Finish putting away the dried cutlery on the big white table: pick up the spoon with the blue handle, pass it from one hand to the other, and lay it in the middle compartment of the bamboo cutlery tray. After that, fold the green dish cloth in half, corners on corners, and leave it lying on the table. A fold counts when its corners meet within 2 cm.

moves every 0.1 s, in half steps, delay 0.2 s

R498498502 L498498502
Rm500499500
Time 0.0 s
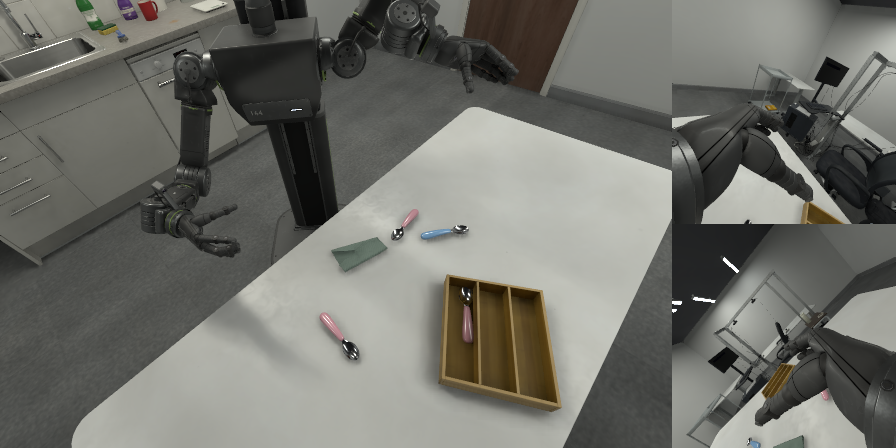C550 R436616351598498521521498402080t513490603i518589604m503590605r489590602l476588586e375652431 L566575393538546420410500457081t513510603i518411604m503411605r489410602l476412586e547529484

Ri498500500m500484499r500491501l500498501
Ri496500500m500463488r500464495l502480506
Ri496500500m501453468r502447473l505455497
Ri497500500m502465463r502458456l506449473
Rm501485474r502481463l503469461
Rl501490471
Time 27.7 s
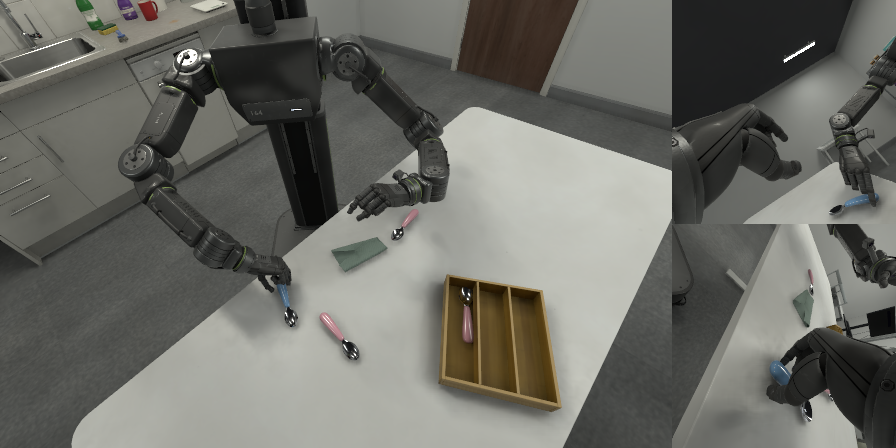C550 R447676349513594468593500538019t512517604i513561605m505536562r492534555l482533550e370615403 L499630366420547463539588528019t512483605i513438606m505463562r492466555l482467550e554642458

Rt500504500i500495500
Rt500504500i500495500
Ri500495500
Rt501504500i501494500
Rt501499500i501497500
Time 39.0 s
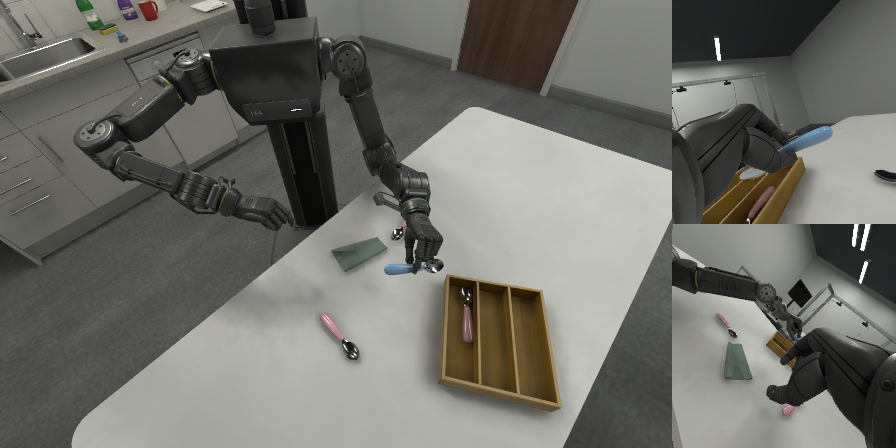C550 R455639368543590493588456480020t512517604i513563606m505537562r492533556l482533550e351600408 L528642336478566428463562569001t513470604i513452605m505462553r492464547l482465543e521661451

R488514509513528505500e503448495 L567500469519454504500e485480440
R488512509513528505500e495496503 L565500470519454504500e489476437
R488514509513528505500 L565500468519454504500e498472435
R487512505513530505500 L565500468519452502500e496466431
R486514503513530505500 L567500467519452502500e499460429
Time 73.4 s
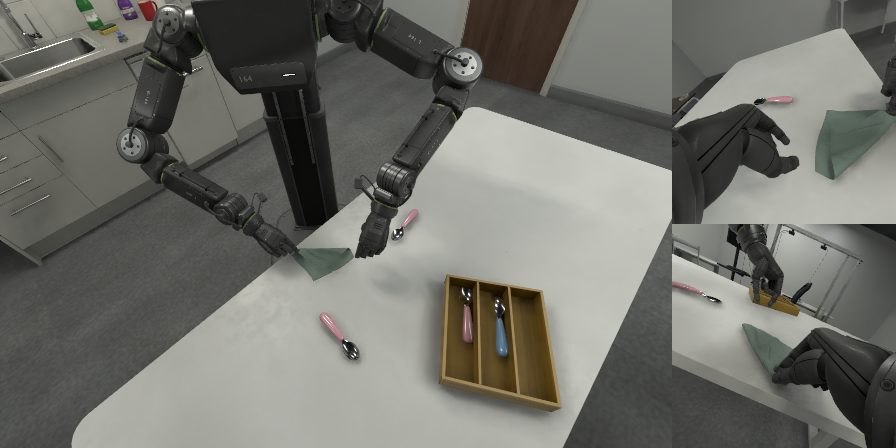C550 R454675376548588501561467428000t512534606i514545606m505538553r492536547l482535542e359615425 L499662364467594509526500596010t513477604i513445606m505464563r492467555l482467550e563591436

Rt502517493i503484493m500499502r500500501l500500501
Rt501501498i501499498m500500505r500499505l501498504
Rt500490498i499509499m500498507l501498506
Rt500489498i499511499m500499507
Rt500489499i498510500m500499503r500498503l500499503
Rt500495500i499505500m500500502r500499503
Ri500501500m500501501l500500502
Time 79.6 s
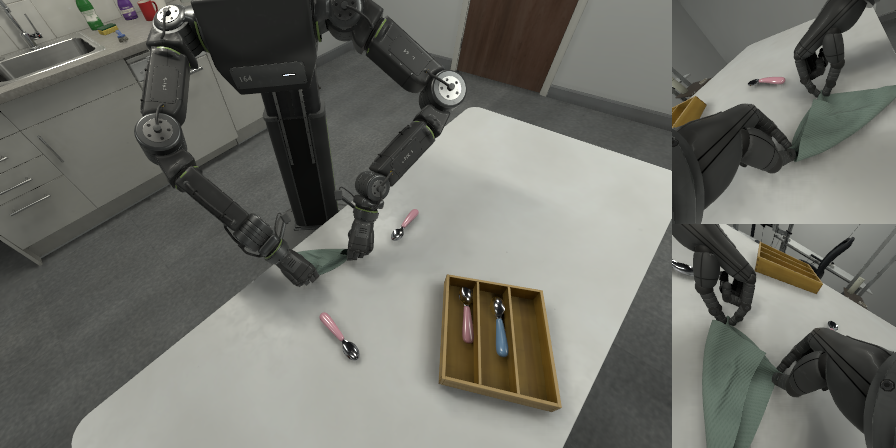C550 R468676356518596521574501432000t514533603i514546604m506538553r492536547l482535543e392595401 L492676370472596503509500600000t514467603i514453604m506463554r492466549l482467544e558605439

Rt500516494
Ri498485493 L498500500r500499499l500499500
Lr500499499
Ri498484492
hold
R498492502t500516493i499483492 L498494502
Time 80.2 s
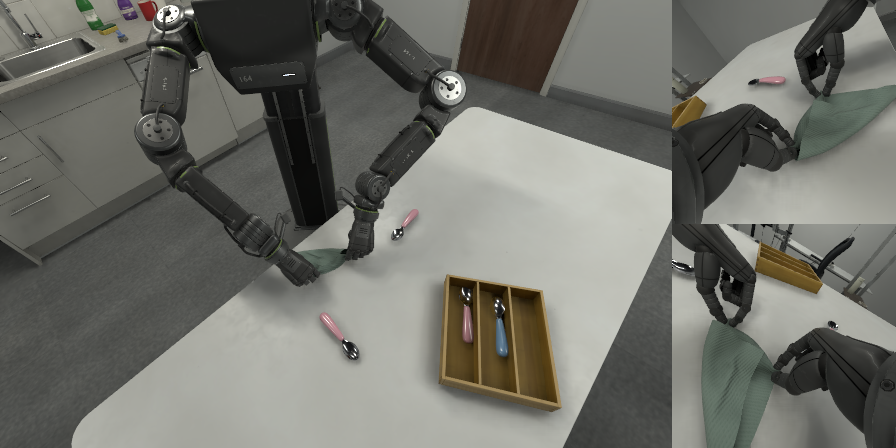C550 R468676356518596521574501432000t515534603i519546605m506538553r492536547l482535543e392595401 L493676369472596503509500600000t516466603i518453604m506462553r492464547l482465543e558605439

R497480505 L497480503
R497460507 L497462505500502500500
R496442511500504498500 L498444509500504500500
R498430519500508500500 L502432512500508500500
R500424527500514500500e473424479 L505424513500514500500e530446498
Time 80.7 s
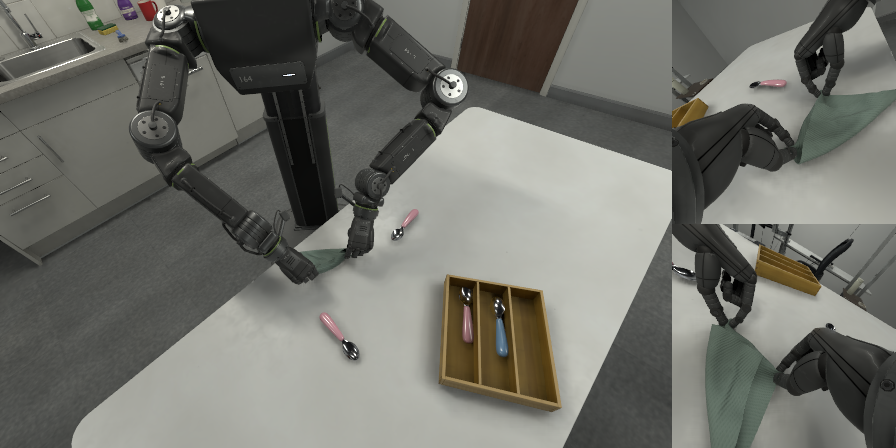C550 R468673356519596521574500432000t512534603i514547605m506538553r492536547l482535543e391593400 L492673370472596503509500600000t516466603i518453604m506462553r492464547l482465543e558604439

R501424535500516500500e463442489 L509420514500518500500
R502424536500518500500 L510422516498520498500
R499422533497516497500 L508422517495516497500
R496420529491512494500 L500422518491510496500
R495424524486506493500 L496424519489506494500
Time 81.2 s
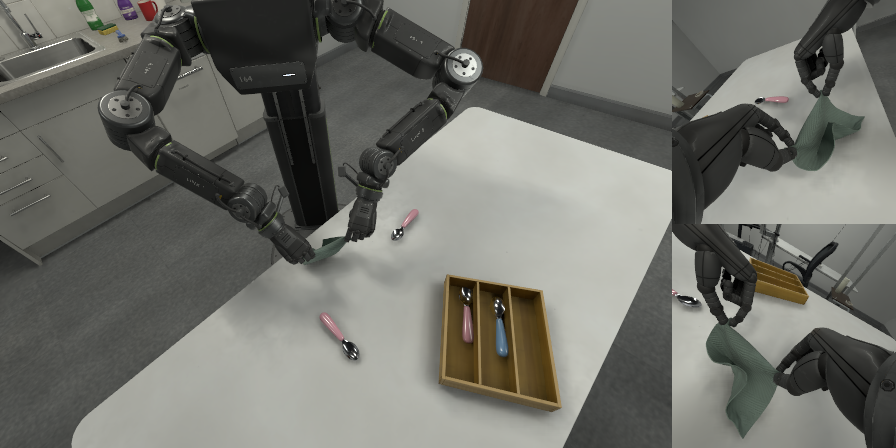C550 R468658361520596518567500425000t512534603i514547605m506538553r492536547l482535543e384580396 L494658372473596505519500598000t516466603i518453604m506462553r492464547l482465543e565593440

R494430520484502493500 L492432518486502493500
R493448516489500494500 L495448513489502494500
R496468509493500495500 L495470507
hold
hold
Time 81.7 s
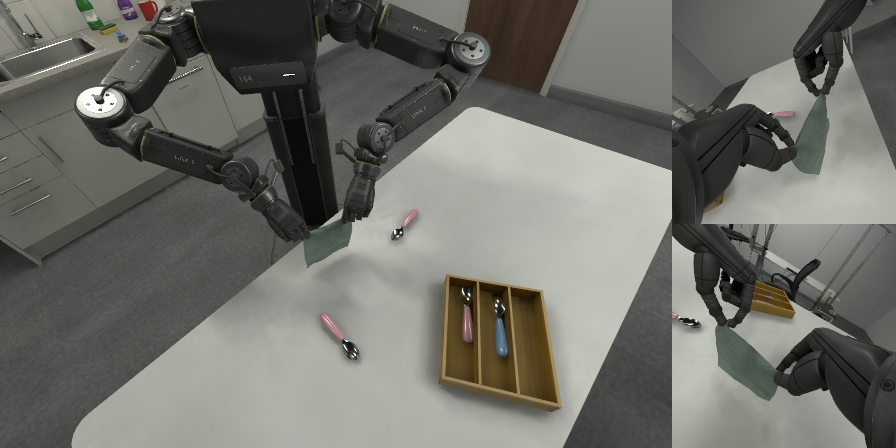C550 R467644365525596509563491423000t512534603i514547605m506538553r492536547l482535543e374577398 L494644375477597498523508597000t516466603i518453604m506462553r492464547l482465543e568587443

R498500502
hold
hold
hold
hold
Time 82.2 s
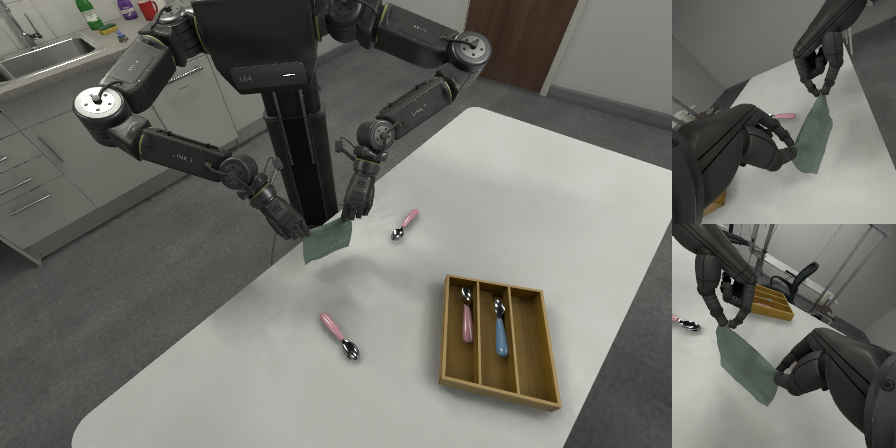C550 R467643365526596508563490423000t512534603i514547605m506538553r492536547l482535543e373577398 L494643375477597498524508597000t516466603i518453604m506462553r492464547l482465543e569586443

hold
hold
hold
hold
hold
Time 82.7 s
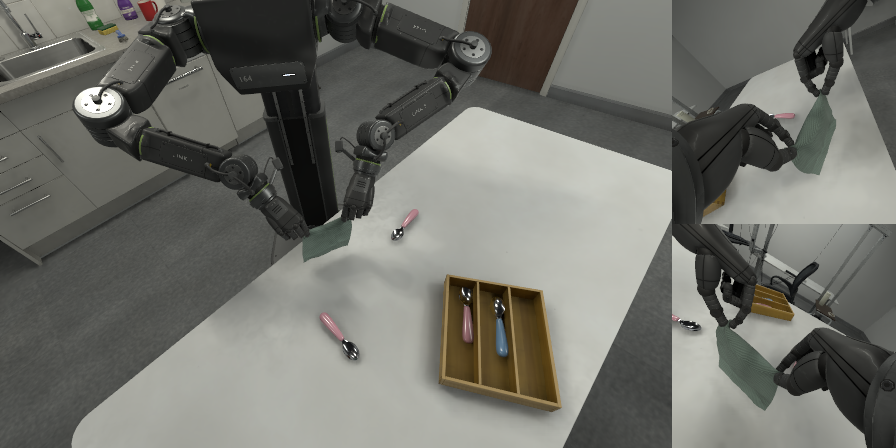C550 R467643365526596509563490423000t512534603i514547605m506538553r492536547l482535543e373577398 L494643375477597498523508597000t516466603i518453604m506462553r492464547l482465543e569586443

hold
hold
hold
hold
hold
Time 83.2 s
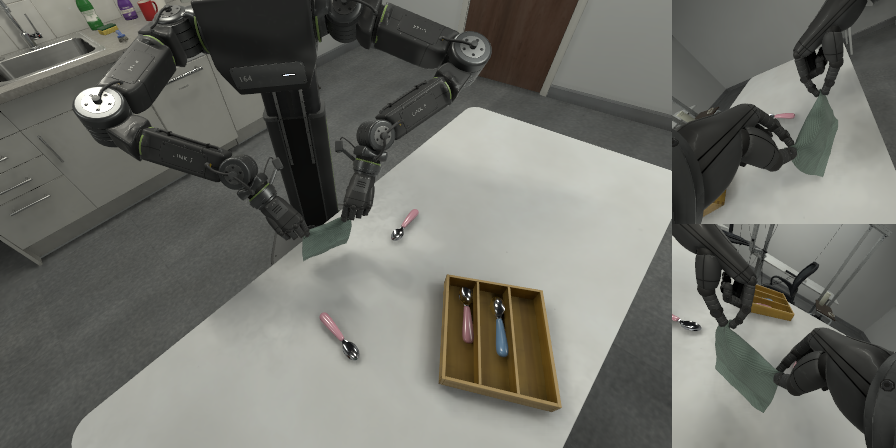C550 R467643365526596509563490423000t512534603i514547605m506538553r492536547l482535543e373577398 L494643375477597498524508597000t516466603i518453604m506462553r492464547l482465543e569586443

hold
hold
hold
hold
hold
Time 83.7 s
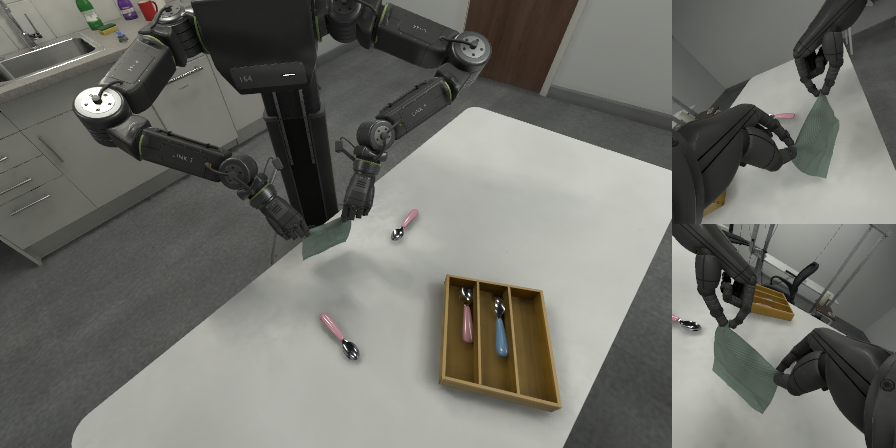C550 R467643365526596509563490423000t512534603i514547605m506538553r492536547l482535543e373577398 L494643375477597498524508597000t516466603i518453604m506462553r492464547l482465543e569586443

hold
hold
hold
hold
hold
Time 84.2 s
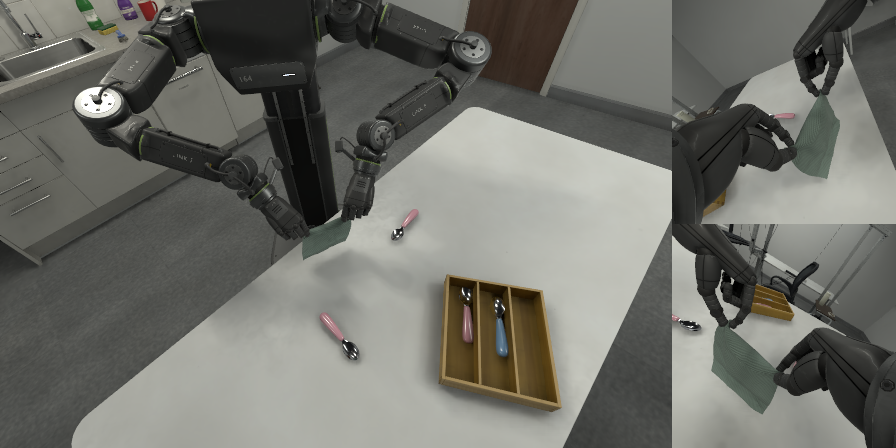C550 R467643365526596509563490423000t512534603i514547605m506538553r492536547l482535543e373577398 L494643375477597498524508597000t516466603i518453604m506462553r492464547l482465543e569586443

hold
hold
hold
hold
hold
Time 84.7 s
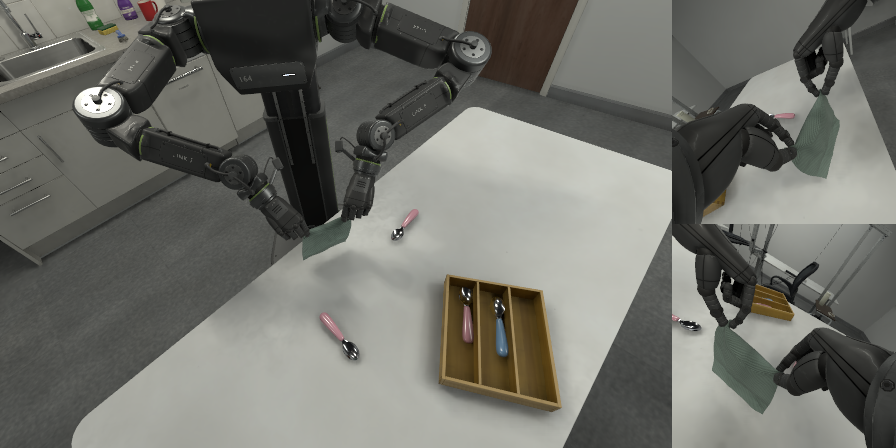C550 R467643365526596509563490423000t512534603i514547605m506538553r492536547l482535543e373577398 L494643375477597498524508597000t516466603i518453604m506462553r492464547l482465543e569586443

hold
hold
hold
hold
hold
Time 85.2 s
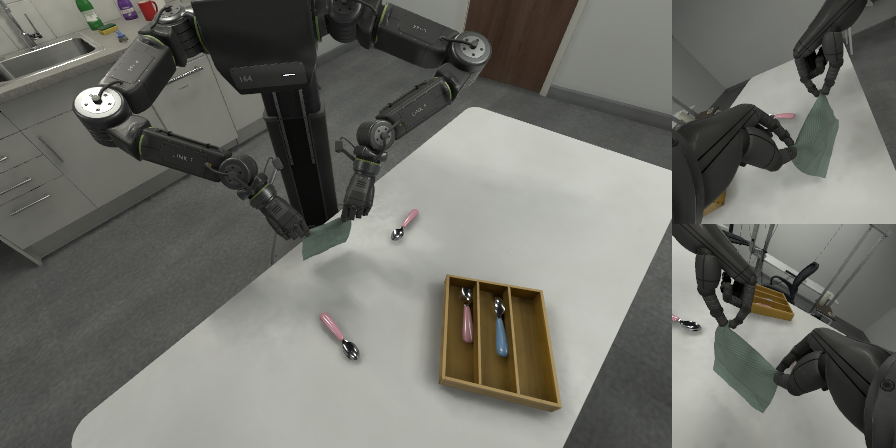C550 R467643365526596509563490423000t512534603i514547605m506538553r492536547l482535543e373577398 L494643375477597498524508597000t516466603i518453604m506462553r492464547l482465543e569586443

hold
hold
R502514498 L500514500496500499500
R504528491496500499500 L501528494493500495500
R507544484493500497500 L505542485486500493500
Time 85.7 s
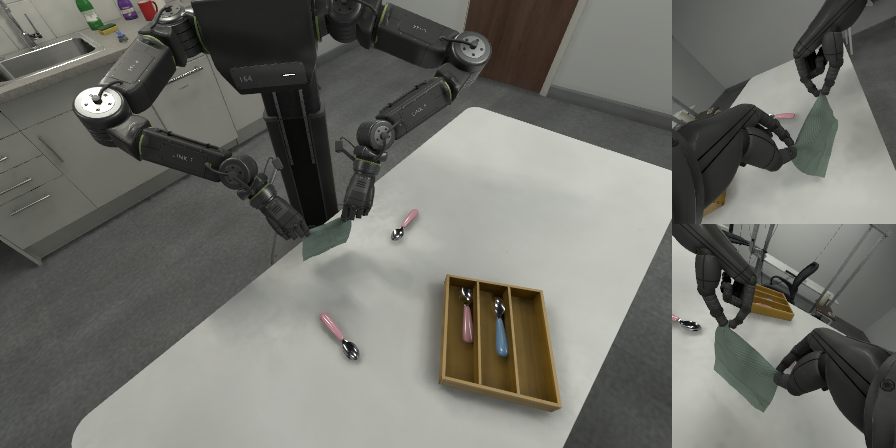C550 R467643365526596509563490423000t512534603i514547605m506538553r492536547l482535543e373577398 L494643375477597498524508597000t516466603i518453604m506462553r492464547l482465543e569586443

R510550478489500494500 L509546476479500490500
R512552471482500492500 L513548467475500487500
R515548466475500487500 L513546465470500486500
R514544462468500486500 L514546462468500484500i498515493
R513544463466500483500 L513546465464500483500
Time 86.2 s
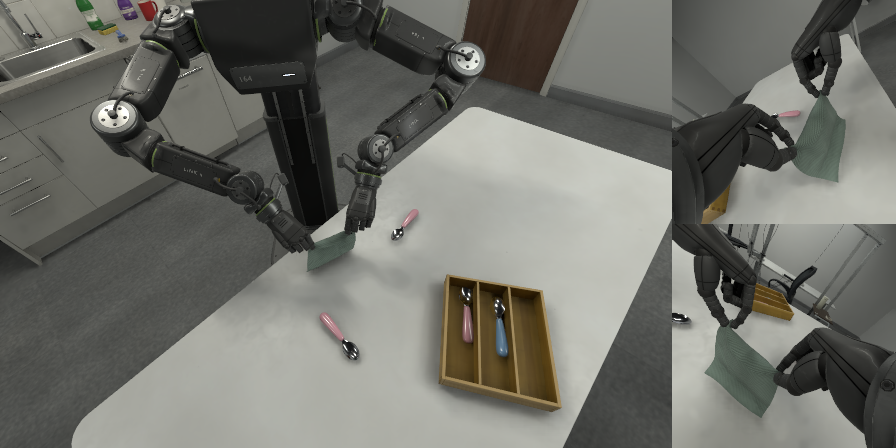C550 R470652360529596502563483424000t512534603i514547605m506538553r492536547l482535543e376585399 L496652370483598486524518595000t516466603i518453604m506462553r492464547l482465543e567591443

R511544465461500482500 L511546473464500483500
R508544470461502482500 L505548485468500484500e474552514
R499546488468502486500 L493544508478500490500e479544517
R490546508479502490500 L485542528e483536518
R483542526 L482536539
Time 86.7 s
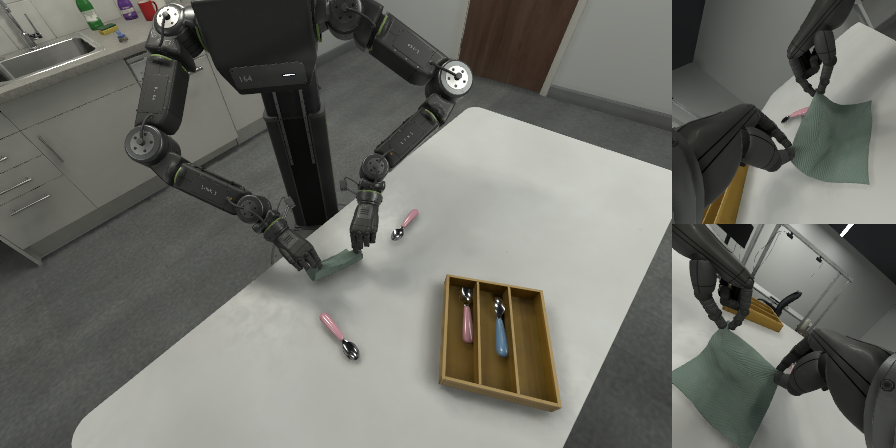C550 R473661352540590480560458432000t512535603i514547605m506538553r492536547l482535543e378605408 L499662363493593464528537589000t513465603i514453604m506462553r492464547l482465543e562601445

R482534532 L480530539
R487522525 L485520528
hold
R497502507498500500500
R498498502
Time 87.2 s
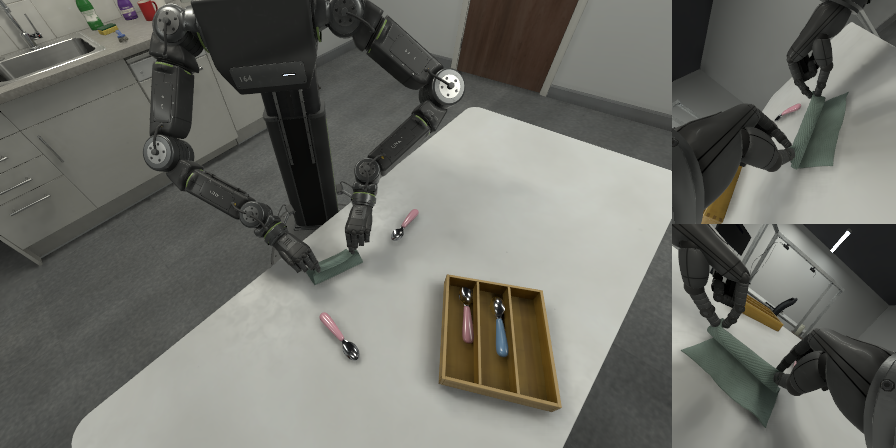C550 R471669356542587474558452434000t512535603i514547605m506538553r492536547l482535543e378618419 L496669369494592461528539588000t513465603i514453604m506462553r492464547l482465543e560607449

hold
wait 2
R504494491 L502492491
R508490478 L505488483
R513486467 L508484472
R513486463 L510484469
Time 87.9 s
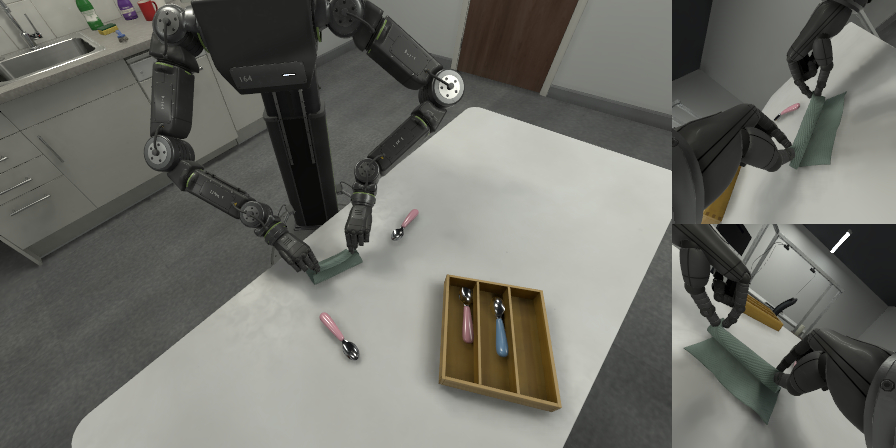C550 R471669356542587473558452435000t512535603i514547605m506538553r492536547l482535543e378618419 L496669369494592461528539588000t513465603i514453604m506462553r492464547l482465543e560608449

R508490470498500498500 L500492482498500498500
R499498484 L490502500495500497500
R487510505495500495500 L477514519491500496500
R476518521493500495500 L473520528491500494500
R472524532489500494500 L474524530489500494500
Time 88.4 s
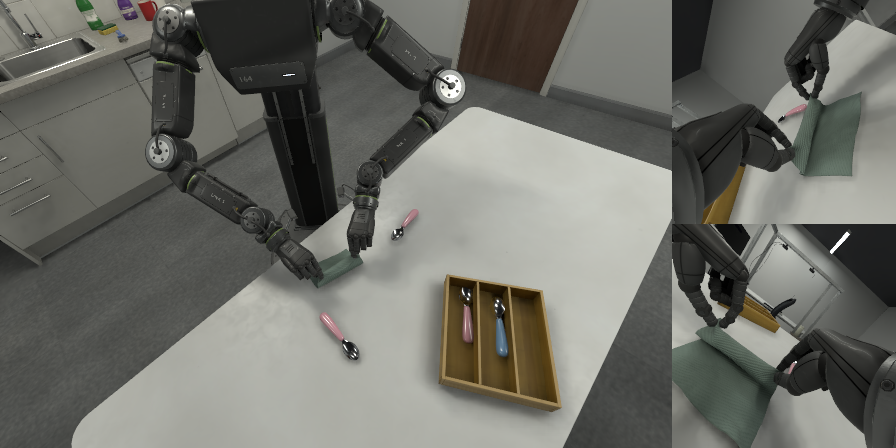C550 R473667349542586473558451435000t512535603i514547605m506538553r492536547l482535543e382616415 L497667364495591460528540587000t513465603i514453604m506462553r492464547l482465543e559607447

R472526532489500494500 L476524530491500494500
R478526529489500494500 L481524526491500496500
R482524522 L486520519
R489516515495502497500 L490512512
L495506507498500498500
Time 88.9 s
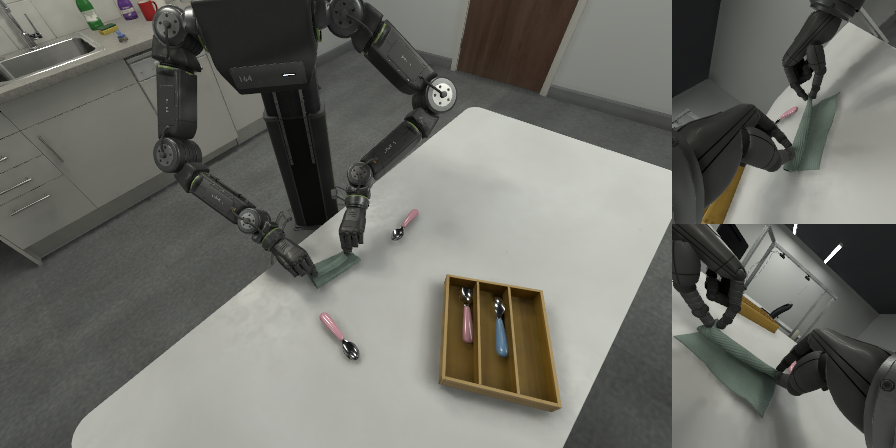C550 R469671354545583467557445439000t512535603i514547605m506538553r492536547l482535543e380624425 L492672370498589454530545584000t513465603i514453604m506462553r492464547l482465543e556613451

hold
hold
hold
hold
Rt502509497i502488495m500500502r500500501l500500501 Lt501491497i501511496m500500502r500500501l500500501
Rt501498500i500498499m500499503r500499503l501499505 Lt500502500i500501499m500500504r500501503l501502504
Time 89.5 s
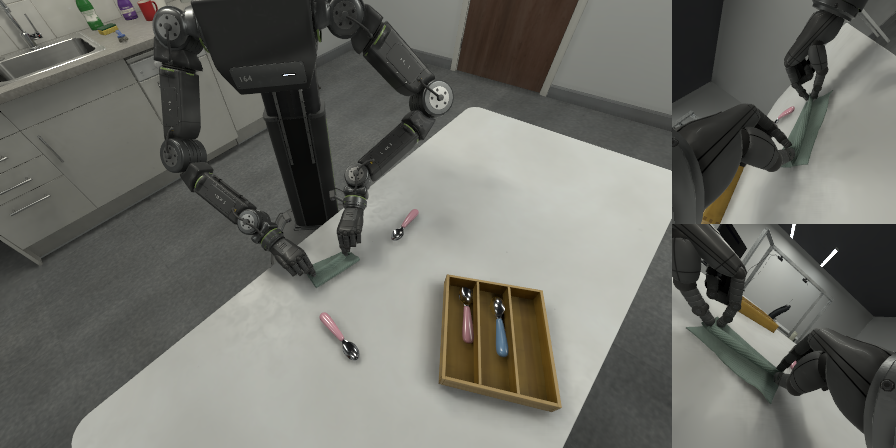C550 R467674356546582465555443439000t512535603i514547605m506538553r492536547l482535543e380627430 L491673371499588452530546584000t513465603i514453604m506462553r492464547l482465543e555615452

Rt501491501i499506500m500499508r500498507l500499504 Lt500509501i499494501m500502507r500502507
Rt501490501i499507500m500499504r500499504l500498505 Lt500510501i499493501m500501507r500501504l500501503
Rt501491501 Lt500509501i499493501r500500502
Rt500496501m500500502r500500502 Lt500504501i500497501r500500502l500500501
Rt500499500l501500501 Lt500501500l500500501
R498498502 Li500501500l500500501
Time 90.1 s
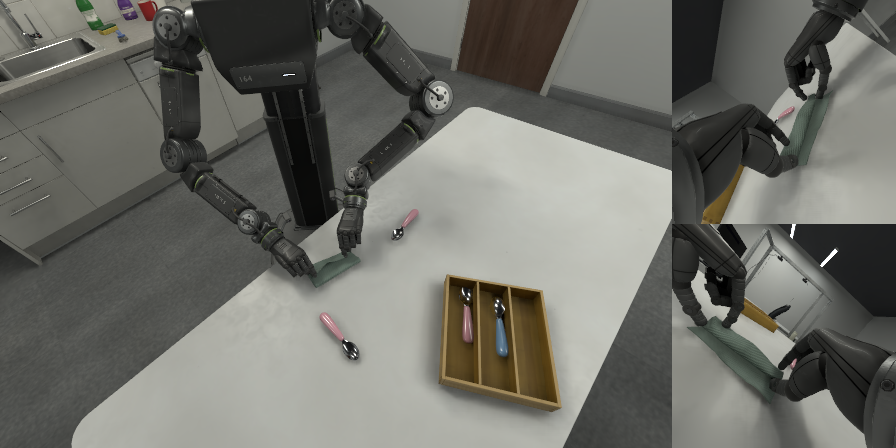C550 R467674356546582465555443439008t513524604i513554605m506537559r492535553l482533549e380627430 L491673371499588452530546584008t512476604i513446605m506464561r492466552l482466547e555615452

R498494502m500500502r500500501 L498494500t500499500r500500502l500500501
R497490505 L498490500l500500501
R497486505 L498484502e506490491
R495482507r500499501 L499480504
R492476510 L498474509l501501501
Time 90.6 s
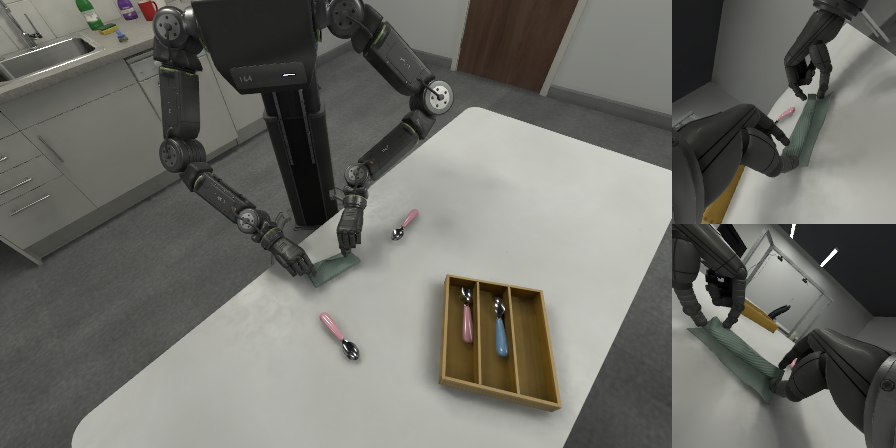C550 R467673356546582465555443439008t513524604i513555605m506536562r492534555l482533550e379627429 L491673371499588452530546584008t513476604i513446606m506464562r492466555l481466549e555615452

R488472513 L497472513
R485466517 L495466517
R483464518e460474484 L496462521502500502500
R480456512505498503500e455458469 L499458525507500503500
R478452505509498504500e453442453 L505454525509500506500
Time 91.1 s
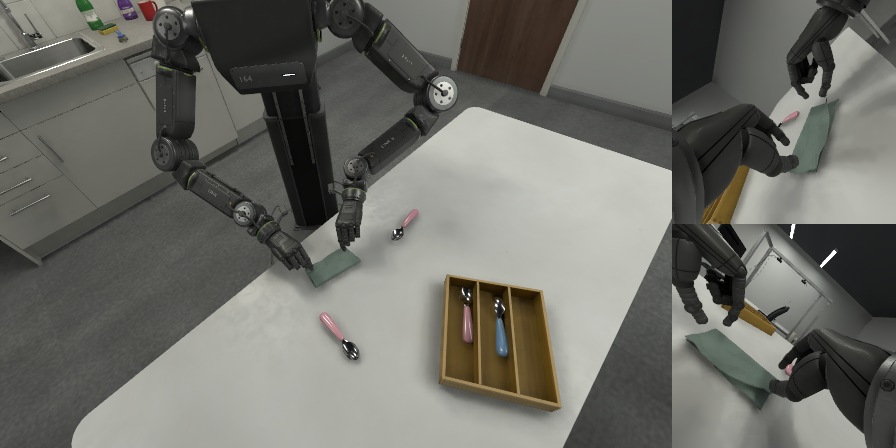C550 R466668358546582465555443439008t513524604i513555605m506536562r492533556l482533550e375625429 L491667373499588452530546584008t513475604i513446606m506464562r492466556l482467550e557612451

R473446498514498507500 L510450527512500508500
R470444494516500509500 L516444527514500507500
R463442491516500509500 L524442528516500509500
R461442488516500509500 L531444528516500509500
R460446486516500509500 L532446526516500509500
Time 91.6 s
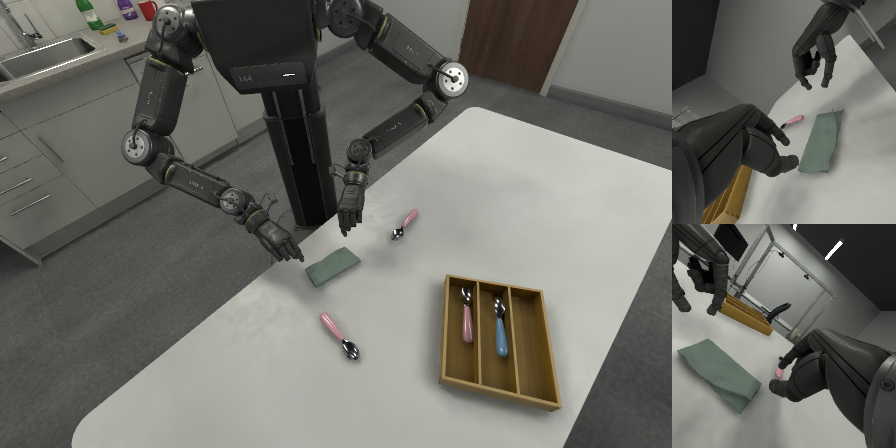C550 R461658358543586472558450436008t513524604i513555605m506536562r492533556l482533550e365614420 L492657378495591459528541587008t513475604i513446606m506464562r492466556l482467550e563605453

R460448486516500509500 L532450524516500507500
R463454487516500509500 L529454522514500507500
R467458489514500507500 L525460521512500508500
R478472492 L517472515
R489484496 L508484509505500503500
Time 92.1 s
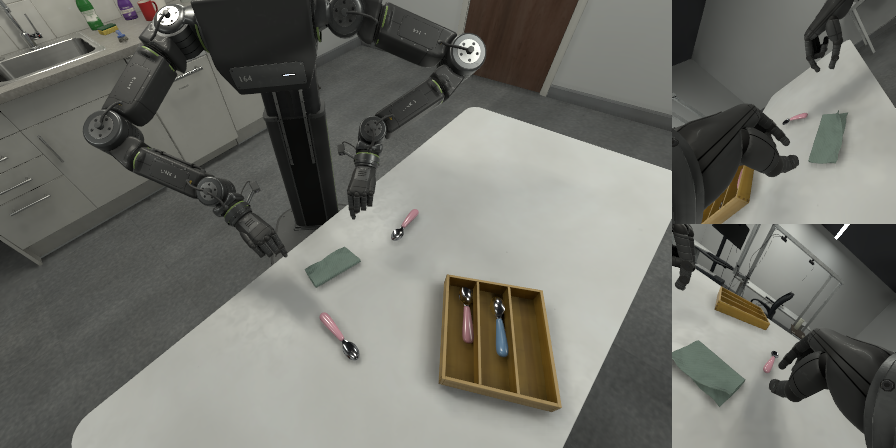C550 R453647356537591481560461430009t513524604i513555605m506536562r492533556l482533550e358596411 L499647383490595469526532591008t513475604i513446606m506464562r492466556l482467550e571591455

hold
hold
hold
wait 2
R508510500t500496500i500503500
R520522498
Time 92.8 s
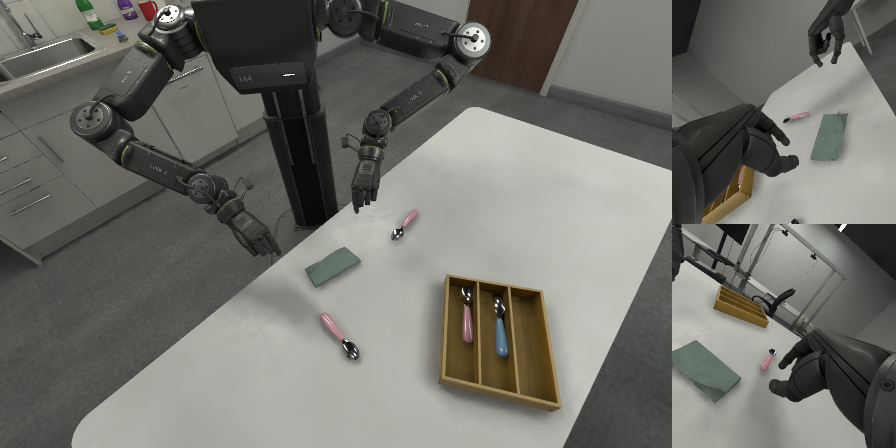C550 R451645355536592484561464429008t513524604i513555605m506536562r492533556l482533550e356589409 L501645385488595472525530592008t513475604i513446606m506464562r492466556l482467550e573586457

R530532496i500503500
R535538493
R539542492
R541546491
R545548492
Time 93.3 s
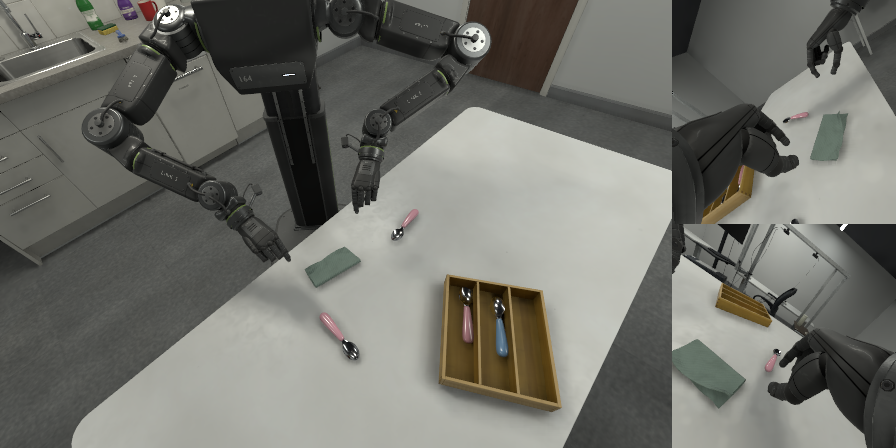C550 R456650354536592484561464429014t513521604i513558605m506537563r492533556l482533550e361593408 L501645385488595472525530592008t513475604i513446606m506464562r492466556l482467550e573586457

R547550492500500500500
R549550492
R545552492
R538548494
R528546498
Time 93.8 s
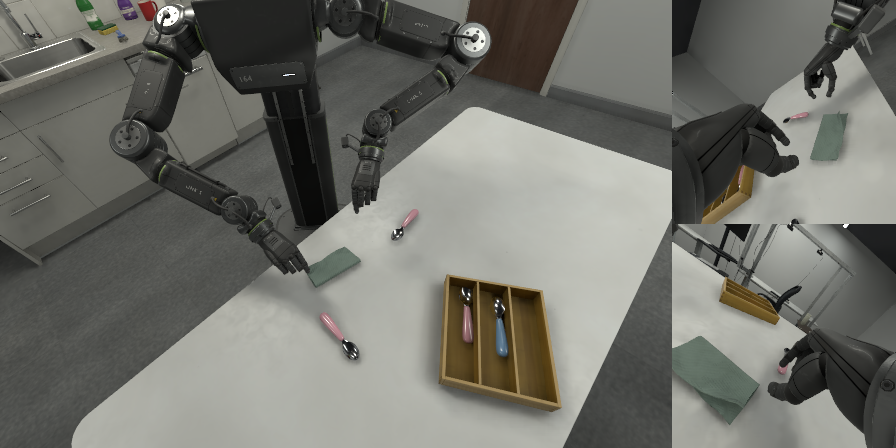C550 R465661351536592485561464429014t513520604i513558605m506537563r492533556l482533550e372601407 L501645385488595472525530592008t513475604i513446606m506464562r492466556l482467550e573586457

R513544505
R501542514
R490536521
R487528523
R485522524
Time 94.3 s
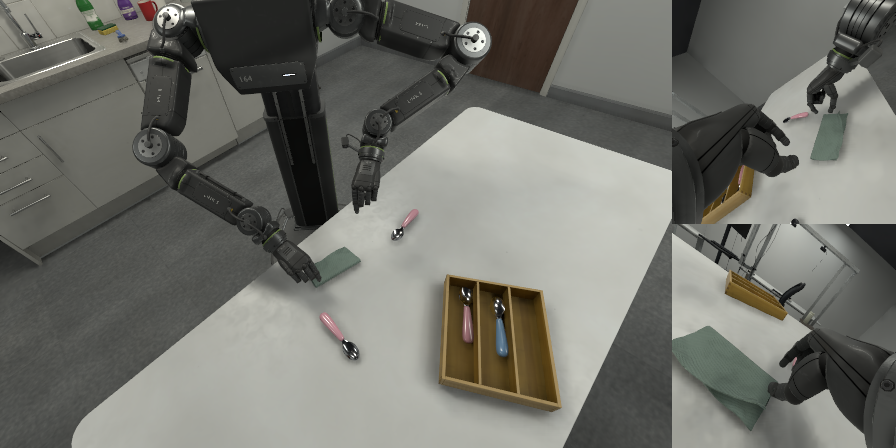C550 R470671352536592485561464429014t513520604i513558605m506537563r492533556l482533550e381608409 L501645385488595472525530592008t513475604i513446606m506464562r492466556l482467550e573586457

R487516523
R488510521
R489506517
R492504512
Rt499496501
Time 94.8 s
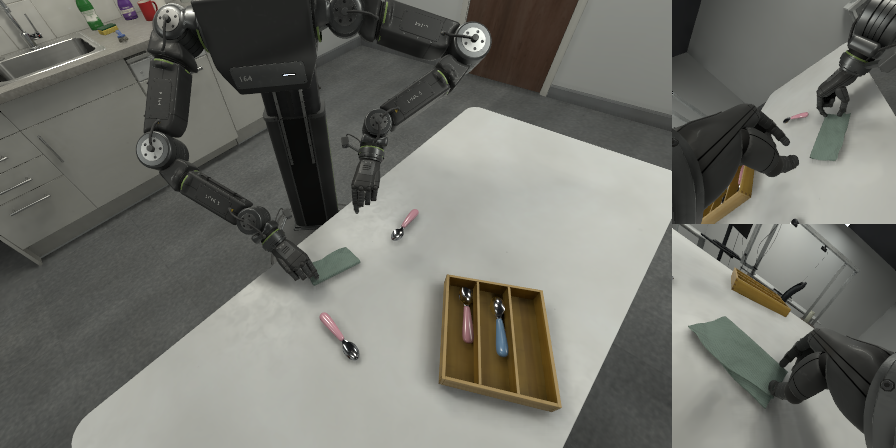C550 R468674356536592484561464429011t513523603i513558605m506537563r492533556l482533550e378613414 L501645385488595472525530592008t513475604i513446606m506464562r492466556l482467550e573586457

Rt499495502
Rt499494502
Rt499493502
hold
R498496502t499491501
R498488502
R496474501t499491501e489480486
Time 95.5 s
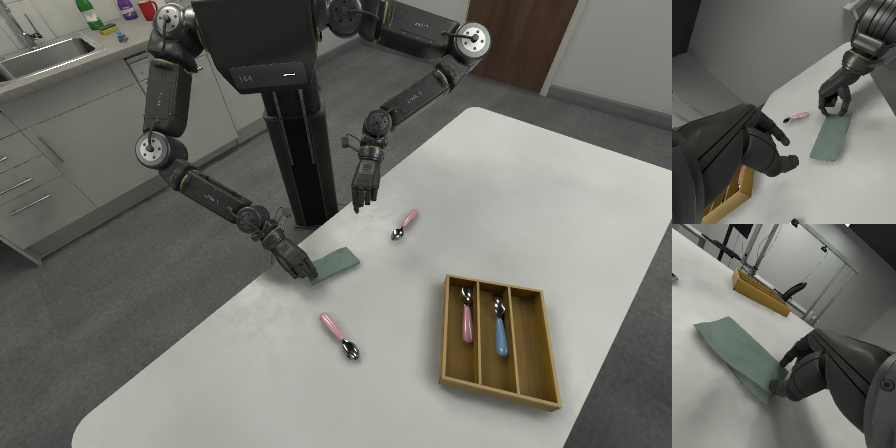C550 R467674357536592484561464429010t513524604i513558605m506537563r492533556l482533550e377613414 L501645385488595472525530592008t513475604i513446606m506464562r492466556l482467550e573586457

R492460500t499493501
R483444497t500498500
R477434497t501504499
R464424495t501505499
R452420496
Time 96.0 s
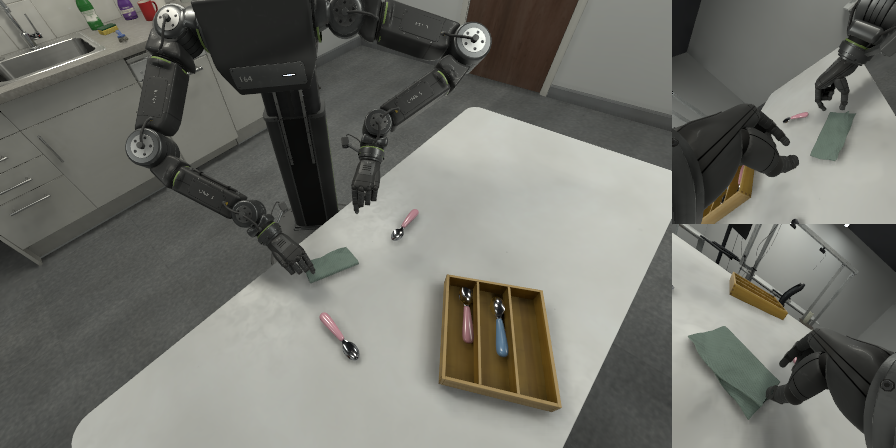C550 R466668357536592484561464429019t512515605i513558605m506537563r492533556l482533550e374609412 L501645385488595472525530592008t513475604i513446606m506464562r492466556l482467550e573586457

R444420496t500502500
R444424496
R448430497
R454438497
R465456499
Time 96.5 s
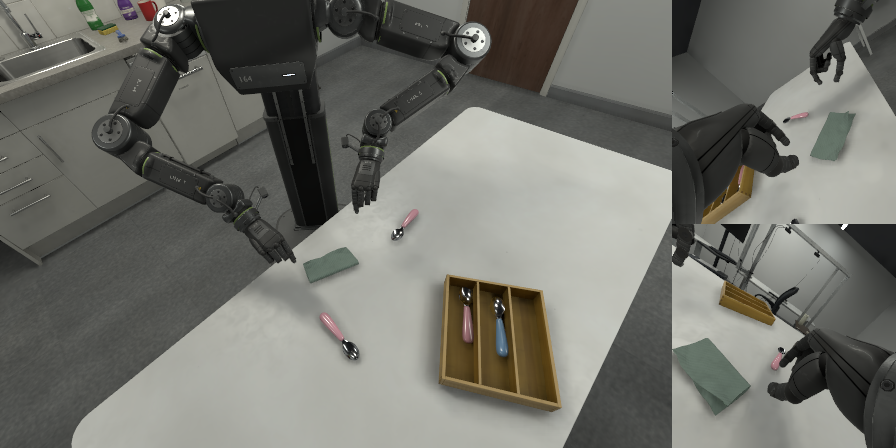C550 R456652355536592484561464429014t513520604i513558605m506537563r492533556l482533550e363598410 L501645385488595472525530592008t513475604i513446606m506464562r492466556l482467550e573586457

R480474500
hold
hold
hold
hold
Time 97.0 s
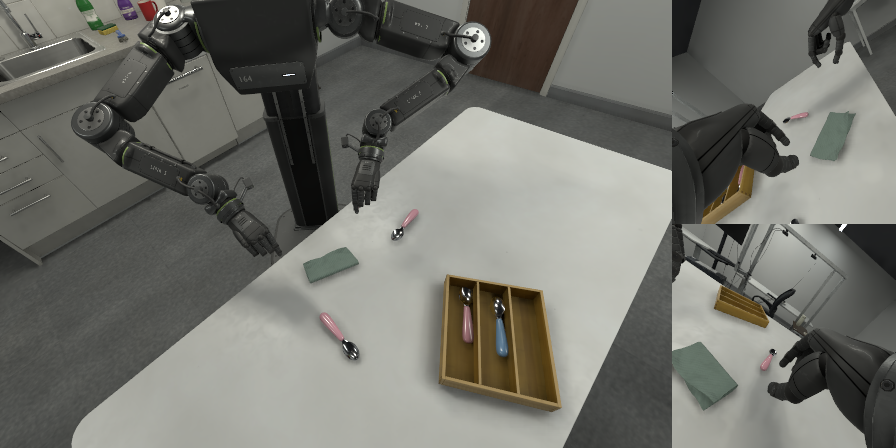C550 R451645355536592484561464429014t513520604i513558605m506537563r492533556l482533550e356590410 L501645385488595472525530592008t513475604i513446606m506464562r492466556l482467550e573586457

hold
hold
hold
hold
hold
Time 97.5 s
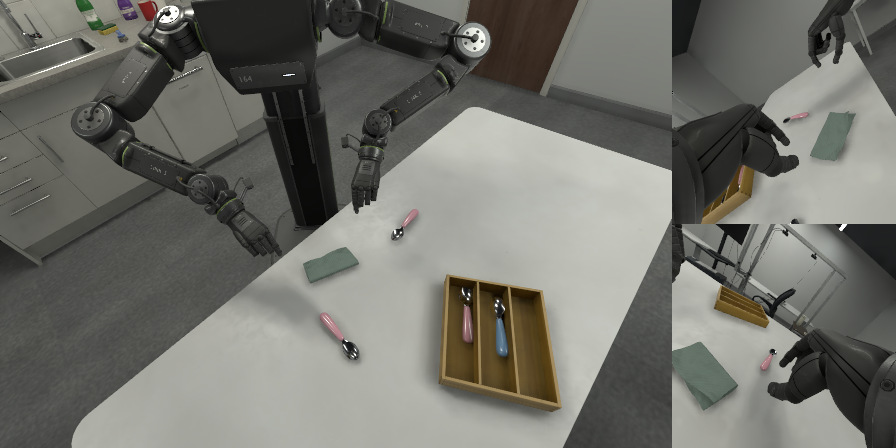C550 R451645355536592484561464429014t513520604i513558605m506537563r492533556l482533550e356590410 L501645385488595472525530592008t513475604i513446606m506464562r492466556l482467550e573586457

hold
hold
hold
hold
hold
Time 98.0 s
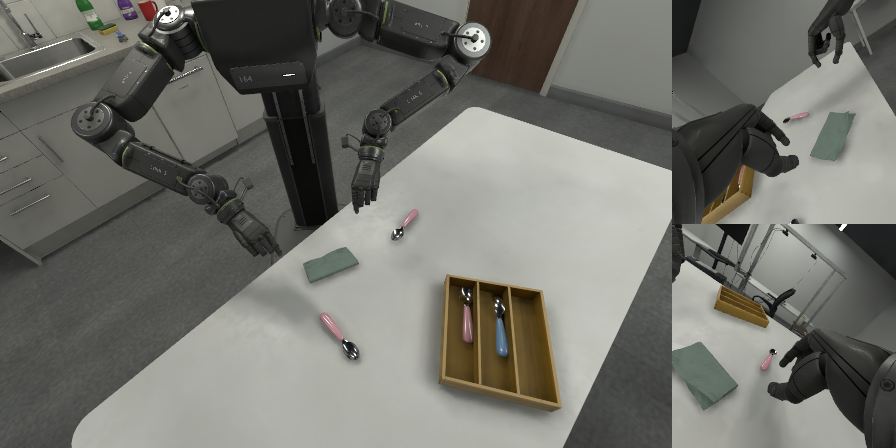C550 R451645355536592484561464429014t513520604i513558605m506537563r492533556l482533550e356590410 L501645385488595472525530592008t513475604i513446606m506464562r492466556l482467550e573586457

done
